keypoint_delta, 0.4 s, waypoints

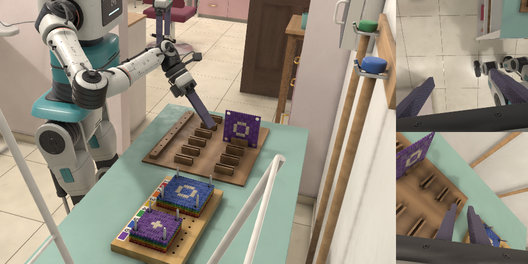R 71 622 1197, 59 72 -37, 7 -50 -86, 24. L -118 553 1850, 0 100 0, -17 0 -99, 128. Base. Camera 775, 3 48 88, 100 -6 0

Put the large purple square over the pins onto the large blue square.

R591466557461527534443552524 L500500500500500500500500500 B500500500
